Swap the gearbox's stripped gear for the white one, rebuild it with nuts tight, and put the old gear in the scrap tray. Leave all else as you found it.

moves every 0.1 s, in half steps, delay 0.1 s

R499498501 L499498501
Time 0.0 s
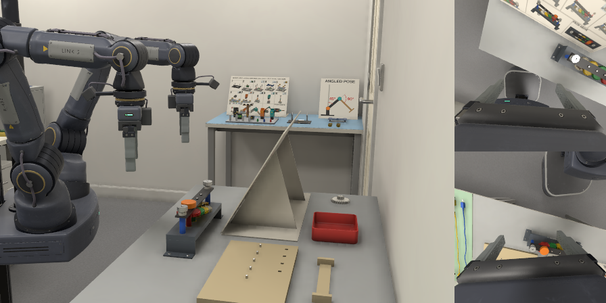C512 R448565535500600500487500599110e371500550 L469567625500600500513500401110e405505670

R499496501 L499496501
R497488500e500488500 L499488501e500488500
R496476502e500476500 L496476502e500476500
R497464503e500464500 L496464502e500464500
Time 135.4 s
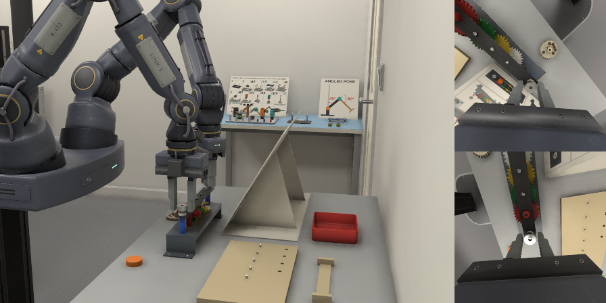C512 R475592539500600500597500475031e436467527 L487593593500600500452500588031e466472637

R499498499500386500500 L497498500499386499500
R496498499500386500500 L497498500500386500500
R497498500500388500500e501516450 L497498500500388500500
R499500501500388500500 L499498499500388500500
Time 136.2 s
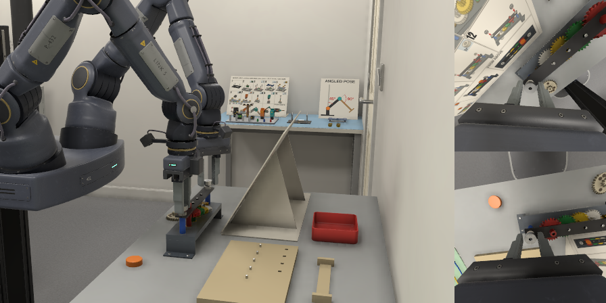C512 R475592539500600500517500599031e436472510 L487593593500600500417500444031e459467622

R499500501500386500500 L497498500500388500500
R499500501500388500500e499526462 L499498501500388500500
R497498500500390500500 L499498501500388500500
R497498500500388500500 L499498501500388500500
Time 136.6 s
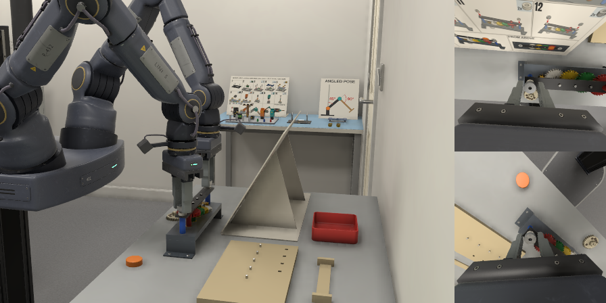C512 R475592539500600500431500572031e435478500 L487593593500600500496500400031e453466612

R499500501500386500500 L497500500500386500500
R499500501500388500500 L499500501500388500500
R499498501500386500500 L500498500500388500500
R499498501500386500500e500528470 L499498501500388500500
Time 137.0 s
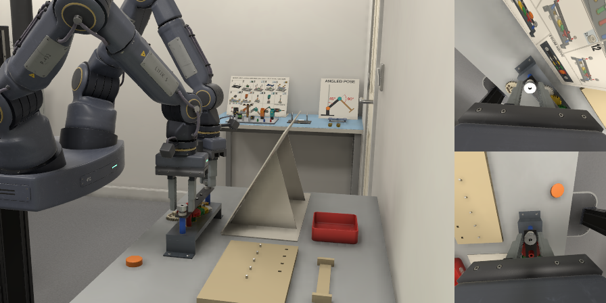C512 R475592539500600500400500496031e435482495 L487593593500600500572500430031e448466603

R497500500500388500500 L497500500500388500500
R497500500500388500500 L497500500500388500500
R499498501500386500500 L499498501500388500500
R499498501500386500500 L499498501501388499500
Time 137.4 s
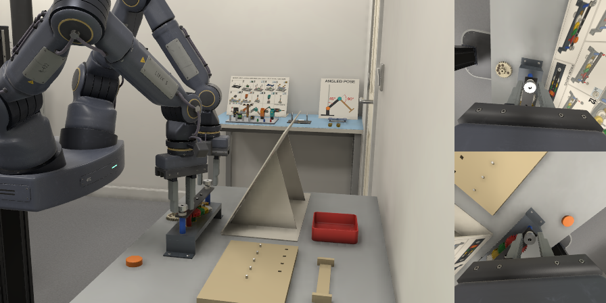C512 R475592539500600500428500430031e435486491 L487593593499600500600501496031e445468596

R499500501500388500500e501528477 L499500501501388499500
R499500501500388500500 L499500501500388500500
R499500501501386501500 L499500501500388500500
R499498501500394500486 L499498501500396500486
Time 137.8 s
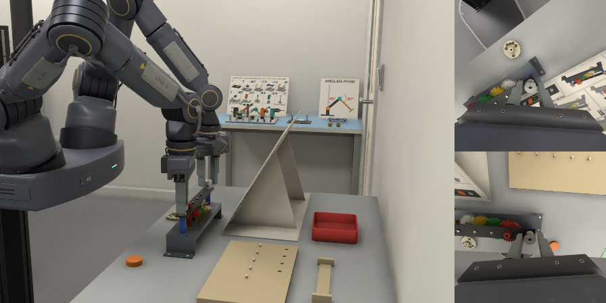C512 R475592538500600500514500401031e435492486 L487593593499600500562500579031e438473584

R499498501500424500500 L497498500499424499500e481524467
R499498501500464500500 L497498503500464500500
R499498501500528500500e500502500 L499500504501528499500
R499498501500584500500 L497500500500584500500
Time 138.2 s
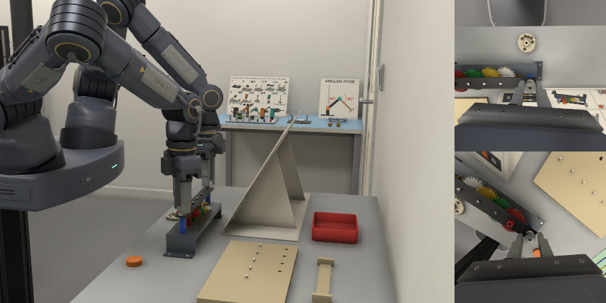C512 R475592539500600500545500410024e435494485 L487592593500600500534500594023e435476579

R499498501499608499500 L497500500500608500500
R499498501499612499500 L497500500500614500494
R500498500500612500494e502482515 L499500501499612501500
R500498500500614500500 L499500501499612501500
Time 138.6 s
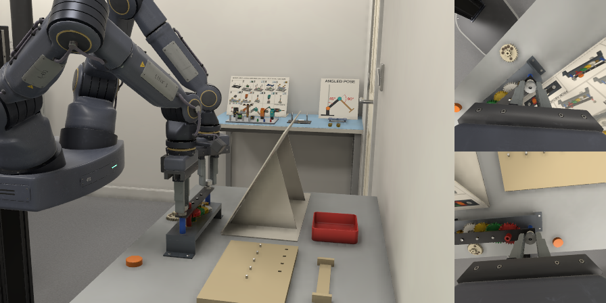C512 R475592539500600500468500405023e435490488 L487593593500600500591500542022e439472587

R500498500500612500500 L499500501500610500500
R499498499499614499500e501480520 L499500501500614500500
R499498499497612500500 L499500501499612501500
R499498499499614501500 L499500501499612501500
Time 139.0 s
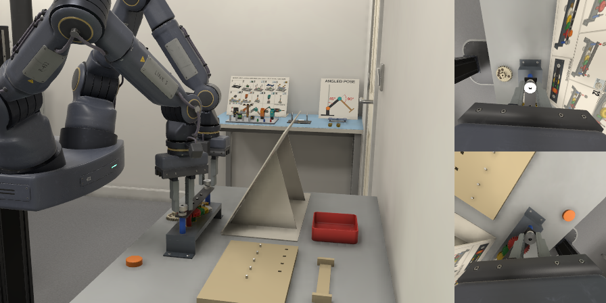C512 R475592539500600501408500460023e435486491 L487593593500600500592500461022e445468596

R499498499500612500500 L500500500500610500500
R499500499499614501500 L500500500500614500500
R499500499499610501500 L500500500500612500500
R499500499497612500500e503482527 L500500500500612500500
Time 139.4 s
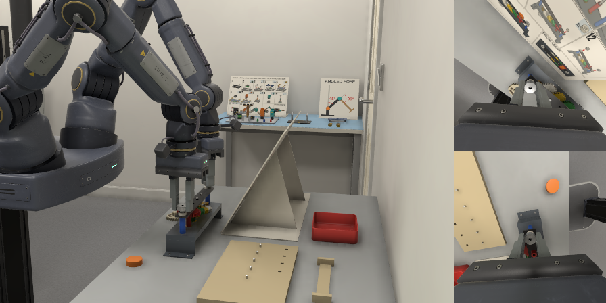C512 R475592539500600501409500541023e435481497 L487593593500600500532500405022e450466606

R497500500497612500500 L500500500499610501500
R497500500500614500500 L500500500500612500500
R497500500500614500500 L500500500500612500500
R497500500500614500500 L500500500500614500500
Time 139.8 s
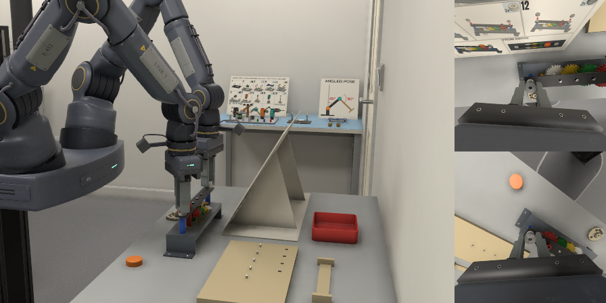C512 R475592539500600501480499598023e436475505 L487593593500600500443500418022e456466617

R497500500500610500500 L500500500500612500500
R497500500499614501500e504484535 L500500500500612500500
R497500500499612501500 L499500499500610500500
R497500500500610500500 L499500499499610501500
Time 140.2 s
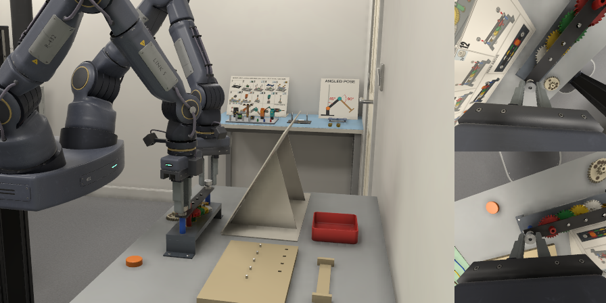C512 R475593539500600501550500586023e436472511 L487593593500600501403500477022e459467623

R497498500499610499500 L499500499499610501500
R497498500497612500500 L499500499500612500500
R499498501500612500500e504492538 L499500499500612500500
R499498501500606500510 L499500499499606501510
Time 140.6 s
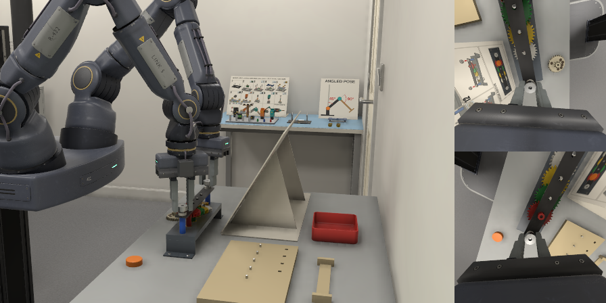C512 R475593539500600500598500521023e436468520 L487593593500600501417500556022e464470632

R499498501500576500509 L499500499499576501509
R499498501500544500500 L499500499500544500500
R497498500500518500500 L499500499500518500500
R499500499
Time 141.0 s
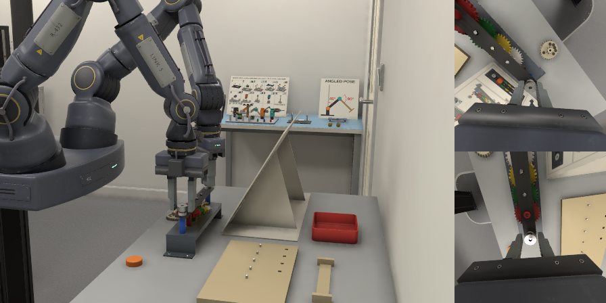C512 R475592539500600500596500472032e436467526 L487593593500600500454500589031e466473637

hold
hold
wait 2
R497498500500454500500 L497498500500454500500
R497498500500408500500 L497498500500408500500
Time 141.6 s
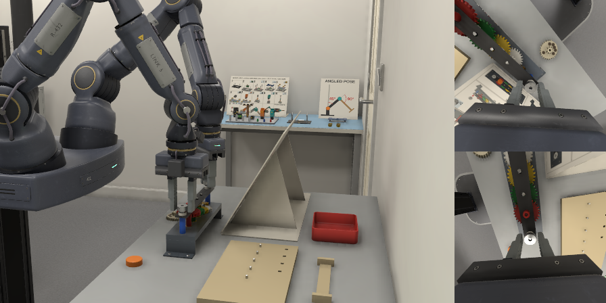C512 R475593539500600500597500476032e436467525 L487593593500600500451500587031e466472636

R497500497500390500500e500514452 L497498500500390500500
R499500499500390500500 L499500501500388500500
R500498500500386500500 L499500501500386500500
R499498501500386500500 L497498500501386499500
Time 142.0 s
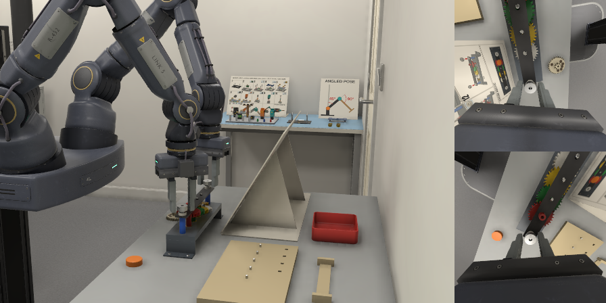C512 R475593539500600500584500554032e436470516 L487593593500600500403500523031e462469629

R497500500500388500500 L497498500501388499500
R497500500500390500500e502522456 L499498499500390500500e480490456
R499498501501390501500 L499500501500390500500
R497500500501388501500 L499500501500388500500
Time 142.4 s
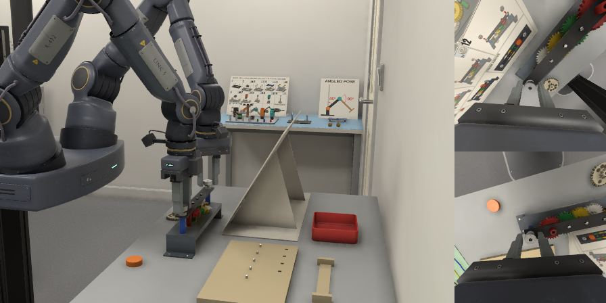C512 R475592539500600500517500599032e436474507 L487593593500600500417500444031e458466620

R497500500500388500500 L499498501500388500500
R499498501500388500500 L499498501500388500500
R499498501500386500500 L497498500500388500500
R499500501500386500500 L497500500500388500500
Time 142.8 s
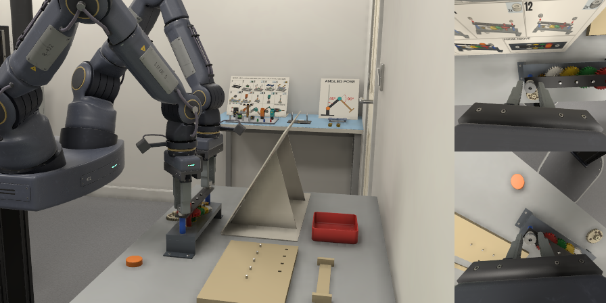C512 R475592539500600500438499578032e435478500 L487593593500600500486500401031e453466611

R497500500500388500500e499528467 L499500501500388500500
R500498500500388500500 L499500501500388500500
R497498500500386500500 L499498499500388500500
R499500501500386500500 L497498500500388500500
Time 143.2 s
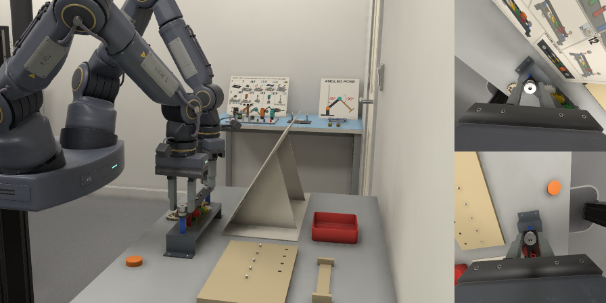C512 R475593539500600500402500517032e435482495 L487593593500600500556500417031e450466605

R499500501500388500500 L499498501501388499500
R499498501500388500500e500528473 L499500501501386499500
R497498500500388500500 L499500501500388500500
R499500501500386500500 L499498501500388500500
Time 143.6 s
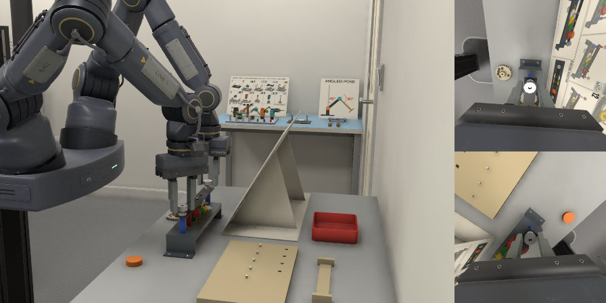C512 R475592539500600500428499431032e435488489 L487593593500600500600500496031e443469593

R500500503500386500500 L499498501500388500500
R499498501501388501500 L499500501499388499500
R499498501501388501500e499526480 L499500501501390499500
R499500501500394500485 L499498501500394500485
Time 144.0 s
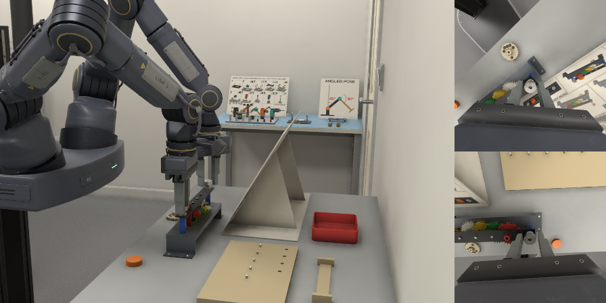C512 R475593538500600500493500400032e435491487 L487593593500600500577500564031e439472586

R499500501501424499500 L497498500500424500500
R497498503500464500500 L497500503500466500500
R497498503500528500500 L499500504500528500500
R499498501500582500500e502488510 L497500500500584500500
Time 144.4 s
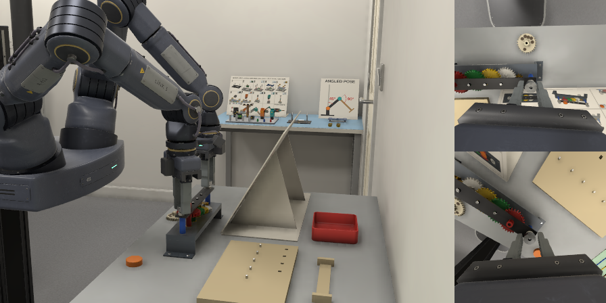C512 R475593538500600500547500412032e435495484 L487593593500600500531500595023e436476580

R500498500500610500500 L497500500500610500500
R500498500499612499500 L497500500499612501500
R500498500499614499500e502482515 L497500500499614501500
R500498500500612500500 L499500501499612501500
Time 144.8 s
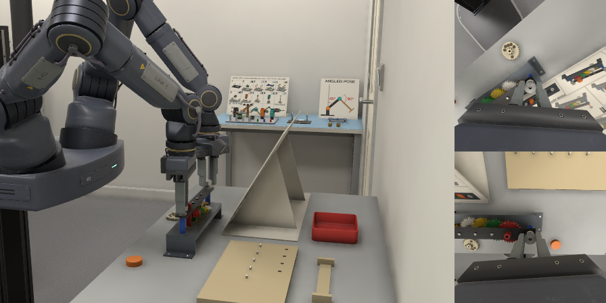C512 R475593539500600500478500402023e435490487 L487593593500600501586500551023e440471587

R500498500500614500500 L499500501499614501500
R499498499499612499500 L499500501499610501500
R499498499497614500500 L499500501499614501500
R499498499499612501500e501482520 L499500501499612501500
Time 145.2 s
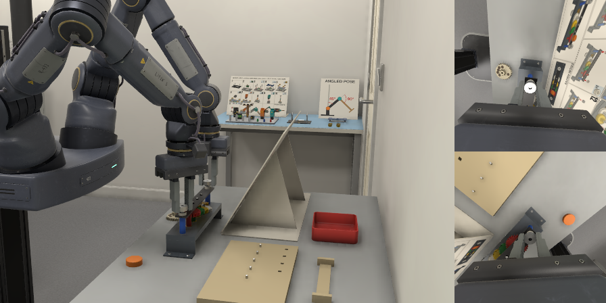C512 R475593539500600500409500460023e435485493 L487593593500600500592500461023e447467599

R499498499499612501500 L499500501500612500500
R499498499499614501500 L500500500500614500500
R499498499499616501500 L500500500500614500500
R499498499499612501500 L500500500500610500500
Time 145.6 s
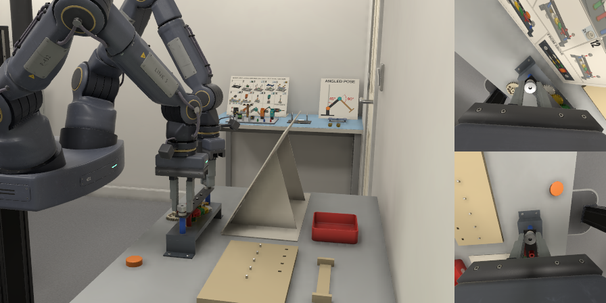C512 R475593539500600501405500531023e435481496 L487593593500600500542500409023e451466606

R497498497499614501500e502480528 L500500500500612500500
R496498499499612501500 L500500500500610500500
R496498499499612501500 L500500500500610500500
R497498500499612501500e502482531 L500500500500612500500
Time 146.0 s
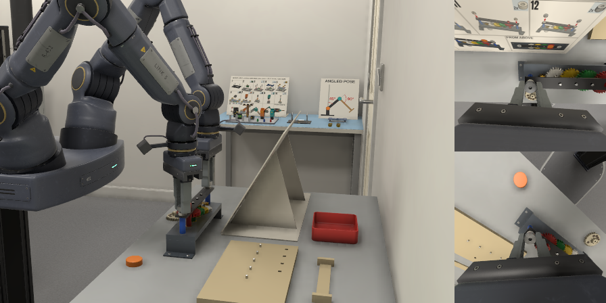C512 R475593539500600501469499595023e436475505 L487593593500600500452500412023e456466617

R497498500499612501500 L500500500500612500500
R497498500499612499500 L499500499500612500500
R497498500499614499500 L499500499500614500500
R497498500500614500500 L499500499499614501500
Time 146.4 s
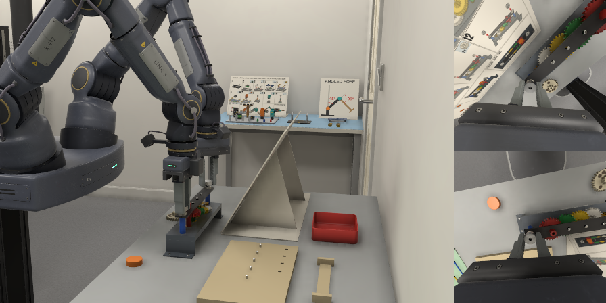C512 R475593539501600500549499587023e436471512 L487593593500600500403500476023e461468626

R497498500500612500500e504488535 L499500499499612501500e522514533
R497498500500614500500 L499500499500612500500
R497498500500614500500 L499500499500612500500
R499498501500608500510 L499500499500608500510
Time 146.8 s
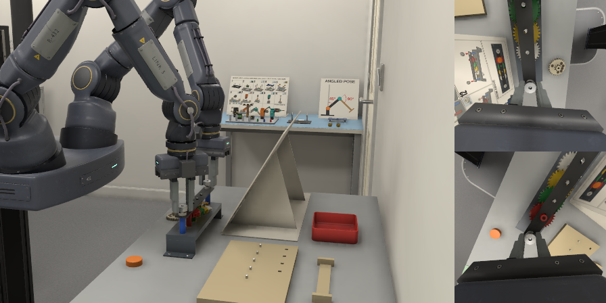C512 R475593539500600500595500532023e436469518 L487593593500600500412500547023e464470631

R499498501499578501509 L499500499500578500508
R499498501500542500500 L499500499499542501500
R499498501500518500500 L499500499499518501500
L499500499500504500500
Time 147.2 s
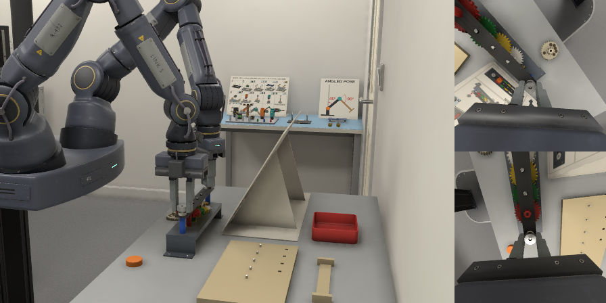C512 R475593539500600500596500472033e436467526 L487593593500600500454500589028e467473637

hold
hold
hold
hold
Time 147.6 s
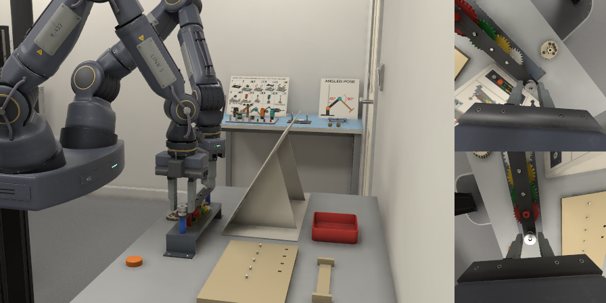C512 R475593539500600500596500472032e436467526 L487593593500600500454500589031e467473637

R497500500500454500500e500508476 L499498501500454500500
R497500500500406500500 L497498500500408500500
R499498499500386500500 L496498499500388500500
R499498499500388500500 L497498500500388500500
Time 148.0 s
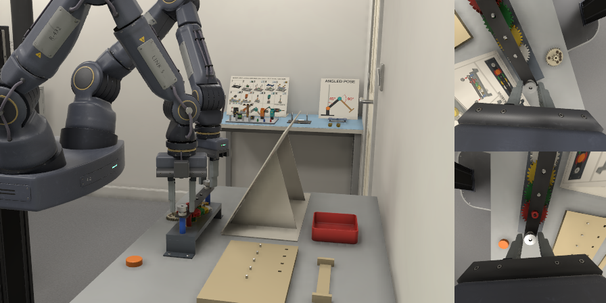C512 R475593539500600500597500526032e436469519 L487593593500600500415500553031e464470632

R499498501500388500500 L499500501500386500500
R497500500500388500500e501520453 L500500500500386500500
R497500500500388500500 L497498500500388500500
R497500500501388501500 L497498500500388500500
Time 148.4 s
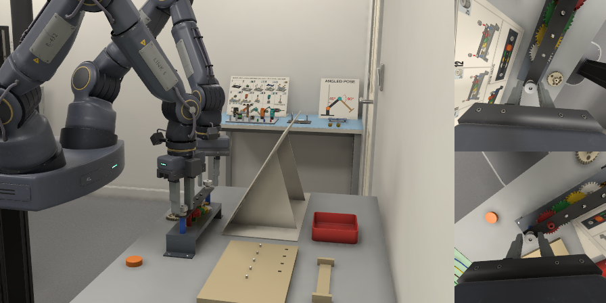C512 R475593538500600500555500583032e436471513 L487593593500600500402500482031e461468626

R499498501501386501500 L497498500500386500500
R499498501500388500500 L499500501500388500500
R499500501500390500500 L499500501500390500500
R499500501500386500500e501526463 L499498501500386500500
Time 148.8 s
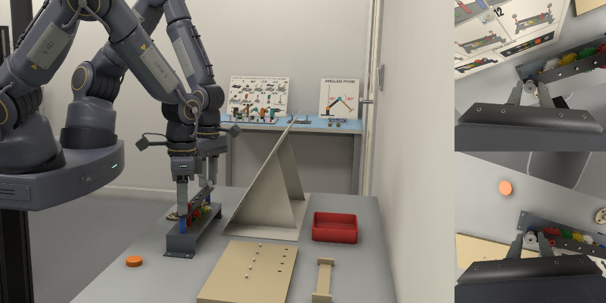C512 R475593539500600500475500597032e436475505 L487593593500600500447500415031e457466618

R500498500500388500500 L497498500500388500500
R497498500500388500500 L497498500500390500500
R499498501500386500500 L499500501500388500500
R499500501500388500500 L499500501500390500500
